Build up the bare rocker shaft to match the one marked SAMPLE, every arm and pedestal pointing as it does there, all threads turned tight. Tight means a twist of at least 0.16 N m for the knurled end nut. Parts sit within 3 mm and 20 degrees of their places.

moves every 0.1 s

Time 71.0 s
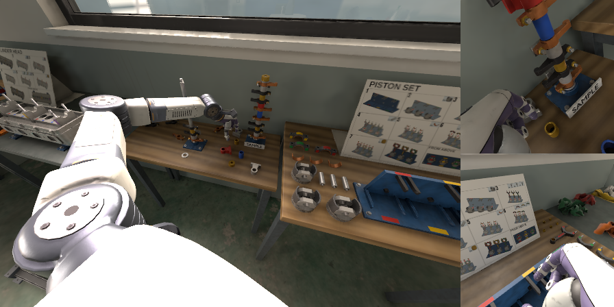C546 R640566291487586548596500526022t515521625i515573626m507544574r490540566l479539560e636557184 L504626401512599492446500416045t515494624i515412625m506456574r490460566l479461559e420560337 E535546

L507516540506503508500
L515510538504502506500
L519505534503501504500
L520504531503501503500
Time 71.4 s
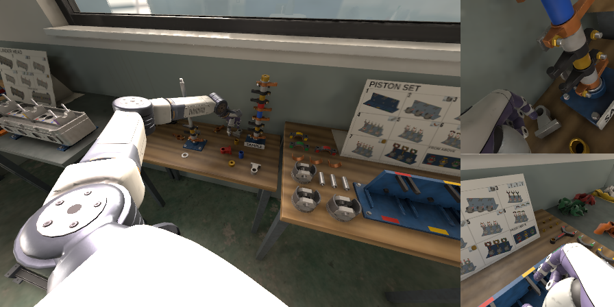C546 R640566290487587548596500526022t515521625i515573626m507544574r490540566l479539560e636557184 L508631417503600497443499418045t515494624i515412625m506456574r490460566l479461559e436564343 E535546

L517507523502501503500
L513510516
L506508508501500501500
hold
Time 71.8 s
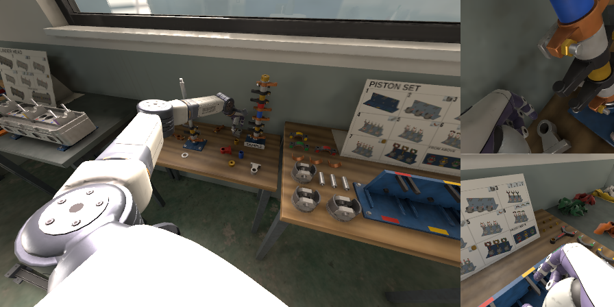C546 R640567290487587548596500526022t515521625i515573626m507544574r490540566l479539560e635557184 L513635425500600499442499418045t515494624i515412625m506456574r490460566l479461559e447567345 E535546

L500499500
hold
hold
hold
L500500501
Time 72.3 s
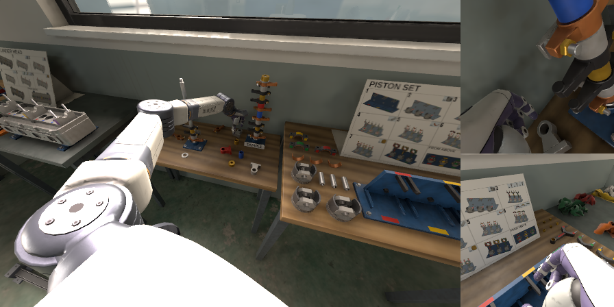C546 R640566291487586548596500526022t515521625i515573626m507544574r490540566l479539560e636557184 L513634425500600499443499418045t515494624i515412625m506456574r490460566l479461559e447567345 E535546

hold
L501500501
hold
hold
